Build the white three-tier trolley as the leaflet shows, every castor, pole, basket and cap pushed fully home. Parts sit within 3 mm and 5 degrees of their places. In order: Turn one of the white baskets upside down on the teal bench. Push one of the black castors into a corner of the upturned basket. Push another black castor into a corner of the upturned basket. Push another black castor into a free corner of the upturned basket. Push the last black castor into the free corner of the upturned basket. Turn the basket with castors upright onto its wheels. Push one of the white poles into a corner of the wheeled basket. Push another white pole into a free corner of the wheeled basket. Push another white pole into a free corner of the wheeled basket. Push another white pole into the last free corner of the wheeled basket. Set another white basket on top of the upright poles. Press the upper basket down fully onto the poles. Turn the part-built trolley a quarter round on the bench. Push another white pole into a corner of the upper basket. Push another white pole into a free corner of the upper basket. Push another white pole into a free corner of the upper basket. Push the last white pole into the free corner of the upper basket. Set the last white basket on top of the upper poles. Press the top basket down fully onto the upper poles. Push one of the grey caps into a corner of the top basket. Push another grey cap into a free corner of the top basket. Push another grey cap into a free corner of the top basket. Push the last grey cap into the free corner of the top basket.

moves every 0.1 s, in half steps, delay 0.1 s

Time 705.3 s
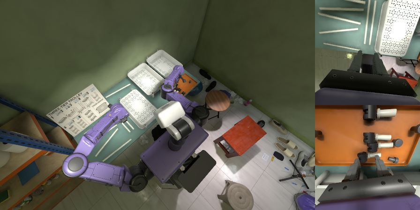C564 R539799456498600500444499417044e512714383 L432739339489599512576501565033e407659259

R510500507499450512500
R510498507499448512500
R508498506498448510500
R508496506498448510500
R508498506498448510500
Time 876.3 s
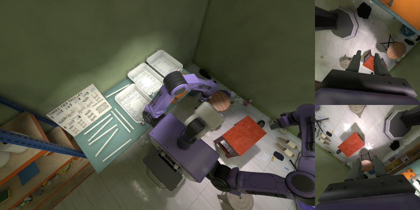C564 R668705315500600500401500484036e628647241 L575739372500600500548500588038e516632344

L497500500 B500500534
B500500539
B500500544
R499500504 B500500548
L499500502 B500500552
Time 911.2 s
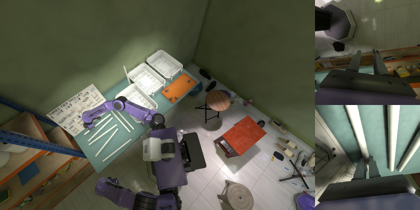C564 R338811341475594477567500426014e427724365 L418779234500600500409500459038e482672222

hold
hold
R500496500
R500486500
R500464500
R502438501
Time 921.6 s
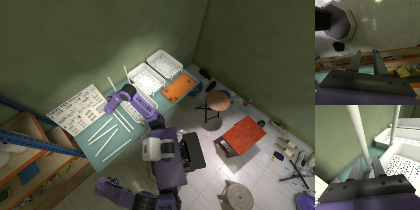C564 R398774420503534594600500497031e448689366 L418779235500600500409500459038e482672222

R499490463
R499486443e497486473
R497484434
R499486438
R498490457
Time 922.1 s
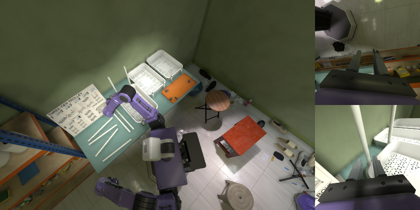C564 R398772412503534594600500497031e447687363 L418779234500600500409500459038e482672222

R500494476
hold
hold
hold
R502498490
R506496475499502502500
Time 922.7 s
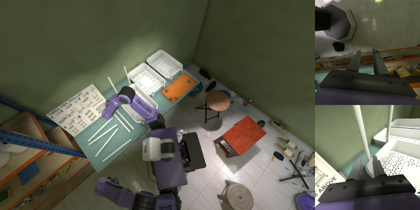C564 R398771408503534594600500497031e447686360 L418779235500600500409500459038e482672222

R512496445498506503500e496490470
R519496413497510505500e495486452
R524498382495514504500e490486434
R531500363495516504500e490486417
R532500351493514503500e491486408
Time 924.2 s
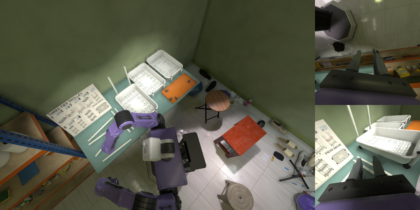C564 R410769344505535594600501495031e449681318 L418779234500600500409500459038e482672222

hold
hold
hold
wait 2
B500500496
B500500487
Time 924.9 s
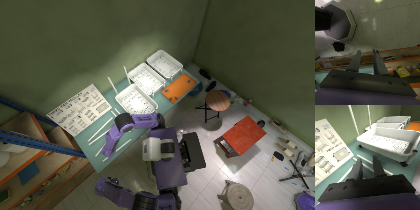C564 R411769338503534594600500496031e450682314 L418779234500600500409500459038e482672222

B500500475
R500500503 B500500464
B500500454
L500500503 B500500445
R502500501 L499500502 B500500437
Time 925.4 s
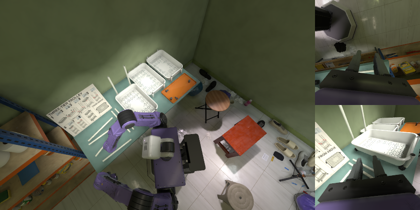C564 R417769348512534593599500488031e453682320 L414779244500600500405500467038e477672225

R503500502 B500500430
L500500503 B500500424
L500500503 B500500419
B500500415
B500500412
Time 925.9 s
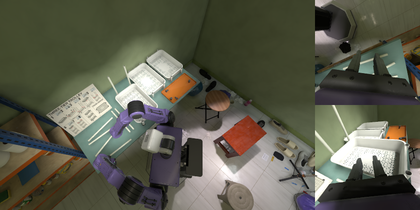C564 R435769368531534589594500467031e466682335 L409780267500600500401500488038e466672237

B500500411
B500500411
B500500413
B500500415
B500500419
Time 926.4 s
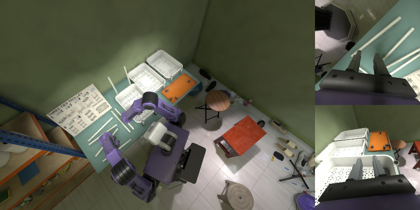C564 R469769391559534574578500438031e486681348 L412780304500600500402500521038e456672255

B500500425
B500500432
B500500439
R498498499 B500500447
B500500456
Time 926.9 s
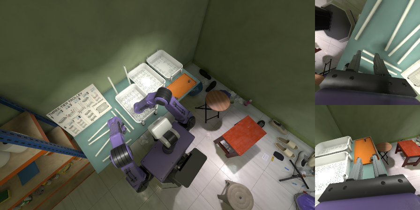C564 R499769400575534557560500420031e505681354 L423780330500600500411500545038e453672272

L498500499 B500500467
B500500477
R497500498 L498500496 B500500488
hold
hold
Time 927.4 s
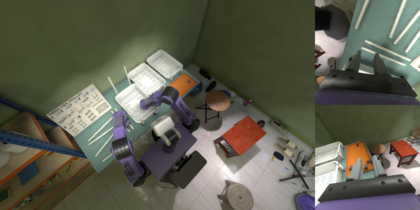C564 R513768402581534548551500414031e513681356 L429780340500600500416500554038e453672279

hold
hold
hold
L499502502500504500497
L495504504501508498500
L491510509501520496500
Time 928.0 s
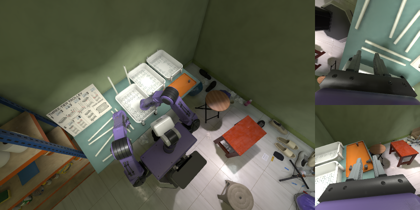C564 R512769401581534548551500414031e513682355 L429780339500600500416500554038e453672279

L488512511500530493500
L488516511501540491500
L486516512501546491500
L489516512500550490500
L489516512500552490500
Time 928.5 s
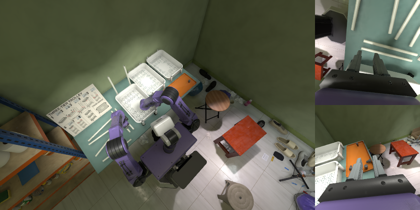C564 R512769401581534548551500414031e513682355 L427782341504600500428503569035e445674279

L489516512501552488500
L486516512502552490500
L486516512502552490500
L486514512502552490500
L488514511501552488500
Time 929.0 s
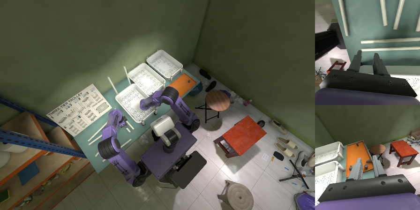C564 R512769401581534548551500414031e513682355 L424785343511599498455507589035e434678280

L488514511501552488500
L486516510501552488500
L488516511501552488500
L486516510501552488500
L486514512501552488500
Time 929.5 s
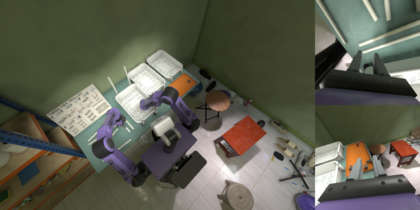C564 R512769401581534548551500414031e513682355 L422787345517598494485508599035e425685282

L485514511502552490500
L485514511502552490500
L486514510501552488500
L486516510501552488500
L486516510501552488500
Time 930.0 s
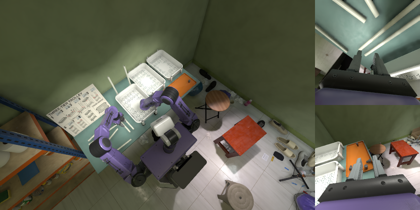C564 R512769401581534548551500414031e513682355 L419790348521597488523507597035e418692284

L486516510501552488500
L486514510501552488500
L486514510501550488500
L486516510501548488500
L486518510501544488500
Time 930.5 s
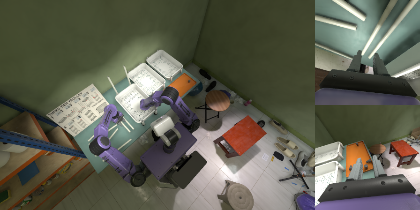C564 R512769401581534548551500414031e513682355 L417793349524595480555504584035e414700287

L490518508501536491500
L493514507501524496500
hold
L499504502500506500500
hold
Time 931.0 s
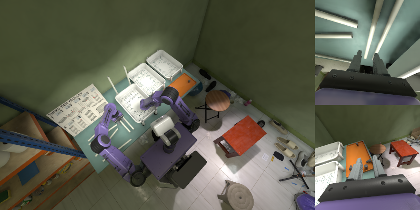C564 R512769401581534548551500414031e513682355 L415796351524594475572500570035e412706290

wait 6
L500500500
hold
L500502500
hold
hold
L504508498
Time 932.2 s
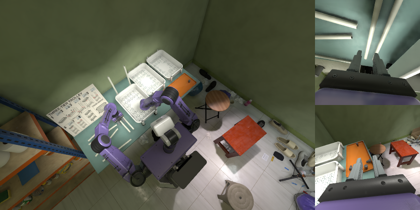C564 R512769401581534548551500414031e513682355 L415796351523594475572500569035e412706291

L509518494
L515536489
L518552485
L517560483
L516558484
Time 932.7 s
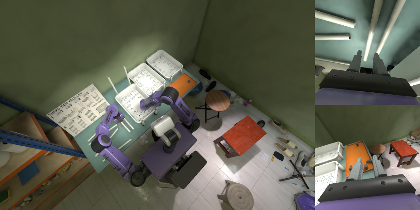C564 R512769401581534548551500414031e513682355 L417802350523594475572500569035e412707291

L512550486
L510540490
L509532491
L506524495
L505516496
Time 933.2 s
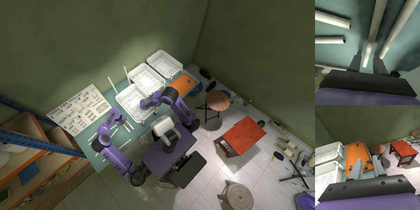C564 R512769401581534548551500414031e513682355 L419810347523594475572500569035e411710292

hold
hold
hold
hold
L501504498498500499465
hold
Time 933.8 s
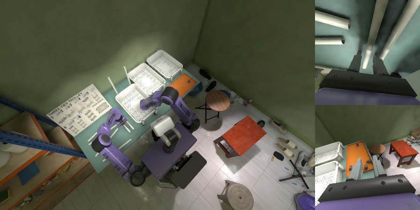C564 R512769401581534548551500414031e513682355 L419811347523594476572500569035e411711292

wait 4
L498504499500500500500
hold
hold
hold
R510500510
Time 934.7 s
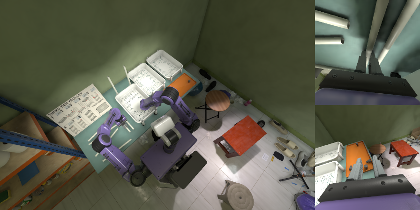C564 R512768401581534548551500414031e513682355 L419811347524594475572500569013e411711292

R523500523500502497500
R547498545502506494500
R569498566501510491500e523506543
R589498582502512490500e534506556
R600498590501510491500e543508564
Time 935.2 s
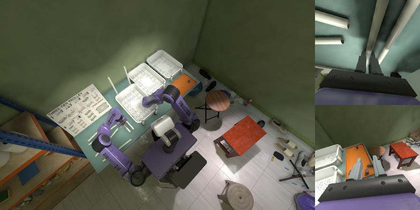C564 R519768408583532546549499413031e515682358 L419811347524594476572500569013e411711292

R606500597501508491500e554506565
R607498598501504496500e565504563
R607500598500498500500e579500561
R607500598499494504500e593498556
R606502599500490507500e605496549
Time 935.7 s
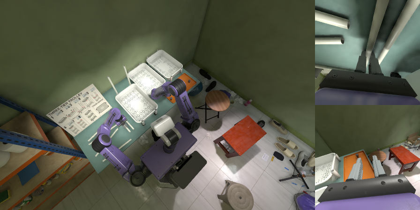C564 R539768426586528542545498411031e525683370 L419811347524594475572500569013e411711292

R603502597499488509500e612498542
R597502591499488509500e608502534
R586500580499490509500e596504526
R567500562e572506519
R546498542
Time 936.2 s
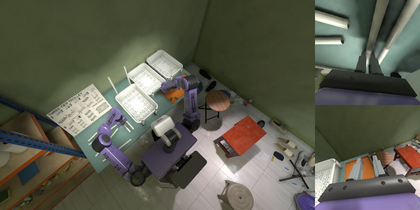C564 R557768443582534547550499413031e544683379 L419811347524594475572500569013e411711292

R526500526
hold
hold
hold
hold
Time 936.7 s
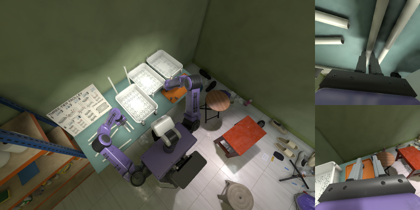C564 R562768447581534548551500414031e550683380 L419811347524594475572500569013e411711292

L498496499
L500486500
L500462500
L502436501500498500500
R501498498 L508418499500494500500
L513412495498486499500
L520422492494474498500
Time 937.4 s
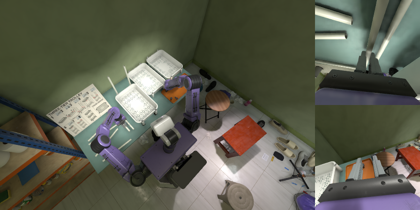C564 R562768447581534548551500414031e550683380 L419804347524594476572500570013e411707290

L521436491492464497500
L524452490490456498500
L526460491488450496500
L527464492487448498500
L527466492485448497500
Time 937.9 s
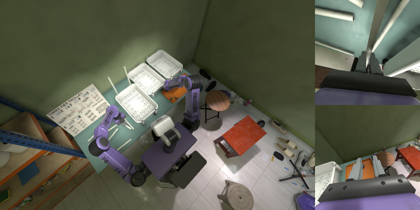C564 R562768447581534548551500414031e550683380 L423792346530593478555503584013e413699286

L527468492485448497500
L527468492483448496500
L528468495481448496500
L528466495481450496500e521474495
L528468495479450495500
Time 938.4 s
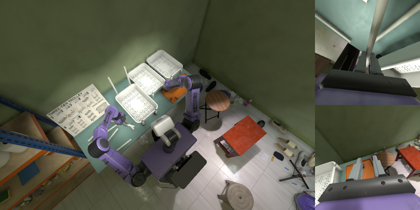C564 R562768447581534548551500414031e550683380 L428787345538590480527510596013e415694283

L528468495479450495500
L530468496477452494500
L528468498476452495500
L530468499475452494500
L530468499475452494500
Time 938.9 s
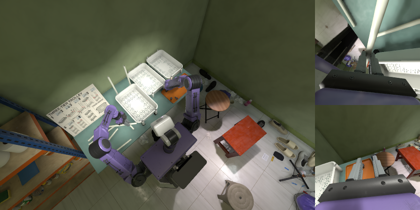C564 R562768447581534548551500414031e550683380 L434780344548586482493524597013e419690282

L530468499473454493500
L530470499474454492500
L530470499473454490500
L530470502471454492500
L532470503470456491500
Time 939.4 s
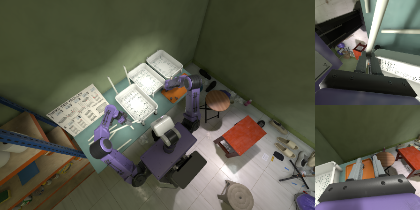C564 R562768447581534548551500414031e550683380 L439774344556581484466541585013e421687281

L532470503470456491500
L532472503470456491500
L532472503470456491500
L531472505468458490500
L533472506468458490500
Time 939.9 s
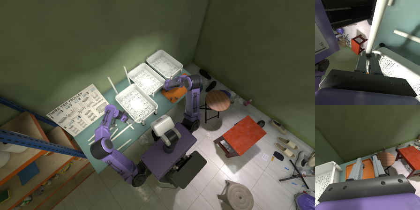C564 R562768447581534548551500414031e550683380 L445769344565575486447558562013e423685280

L533472506466458489500
L533474509466458489500
L533476509466458489500e512490501
L530478509468462490500e513492502
L523482506476472493500
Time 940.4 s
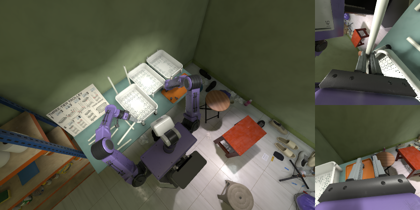C564 R562768447581534548551500414031e550683380 L451764346573568490438572532013e425684280

hold
L506494502
hold
hold
hold
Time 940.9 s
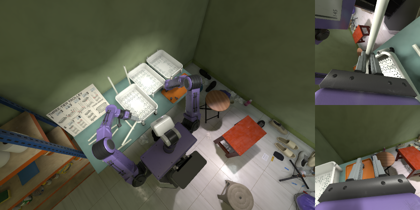C564 R562768447581534548551500414031e550683380 L454762346576564492437576516013e426683280

L510494502491488496500
L520488507479476492500
L529482511469466488500
L532480513465464487500
L534480514464462489500
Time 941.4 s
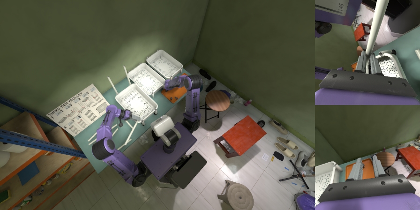C564 R562768447581534548551500414031e550683380 L456760347578562494439579505013e426683280

L534482514462462488500
L534484514462462488500
L534484514462464488500
L533486516462464488500
L533488519460466487500e513496506
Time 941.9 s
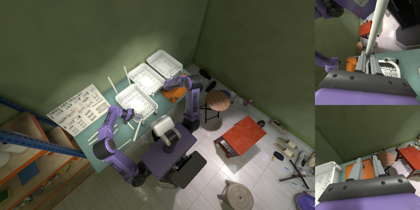C564 R562768447581534548551500414031e550683380 L463757350584554500449580468013e428682280

L533490519460466487500e513498509
L534492521460466487500e513498509
L532494520460466487500e510498510
L532496520459466486500e509500509
L532498520459468486500
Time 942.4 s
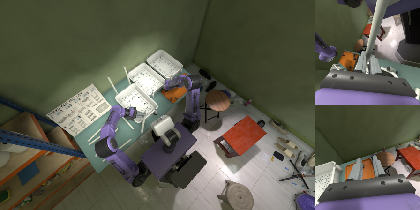C564 R562768447581534548551500414031e550683380 L470755354588548506466571439013e430681282

L531500522459468486500
L531502522459468486500
L531504522459468486500
L529506521457470484500
L528510522456470486500
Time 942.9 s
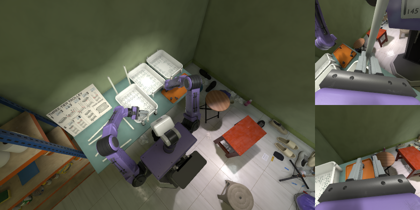C564 R562768447581534548551500414031e550683380 L476755358590542512487553416013e431682284

L527512521456472486500
L527514521456472486500e511508520
L525514520457472484500e509508521
L525516520455474483500e509510521
L523518519455474483500
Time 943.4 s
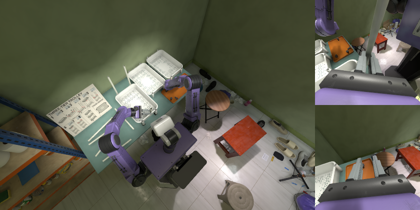C564 R562768447581534548551500414031e550683380 L481758362591538517507527404013e433683287

L521520519457476484500
L518518515465480487500
L514514512474484492500
L510508507485490494500
hold
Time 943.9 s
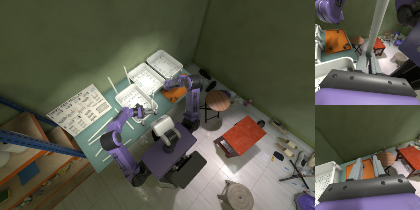C564 R562768447581534548551500414031e550683380 L484761365591534521522502402013e433686291

hold
hold
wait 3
L505504511
L508506523
L517512542
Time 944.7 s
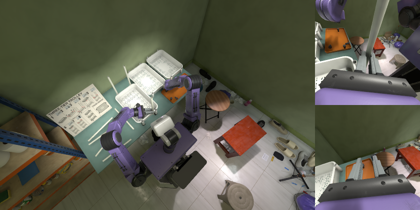C564 R562768447581534548551500414031e550683380 L485761366591534522523500403013e433686291

L521516557
L525518559
L522518555e519534543
L516514540
L510510527
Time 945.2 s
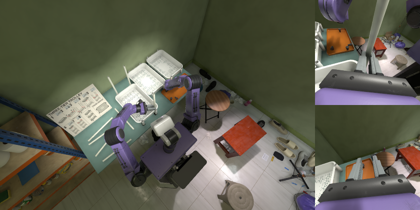C564 R562768447581534548551500414031e550683380 L489764376592534521523500403013e435692298

L505510513
L503510507
L500514503
L500518500
L500518500
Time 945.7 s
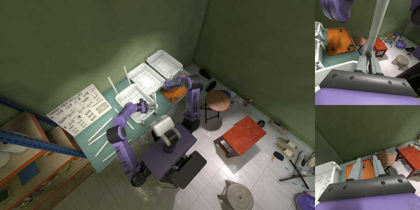C564 R562768447581534548551500414031e550683380 L490766378592534522523500403013e436694301

L501516498
hold
hold
hold
hold
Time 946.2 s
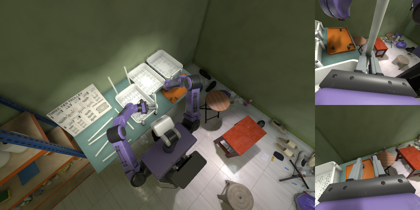C564 R562768447581534548551500414031e550683380 L490769378592534522523500403013e436696302

hold
L500506500
L500512500
L500520500
L500528500
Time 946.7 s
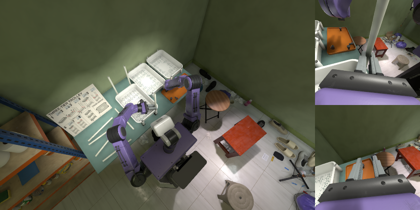C564 R562768447581534548551500414031e550683380 L490769378592534522523500403013e436696302

L502536501
L504542501
L504542501
L504542501
hold
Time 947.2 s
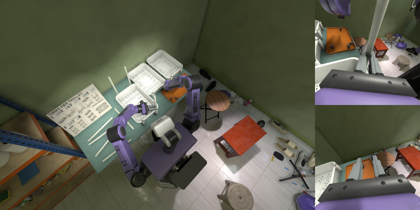C564 R562768446581534548551500414031e550683380 L490773378592532523523501403013e435699304

hold
hold
hold
hold
L500514500
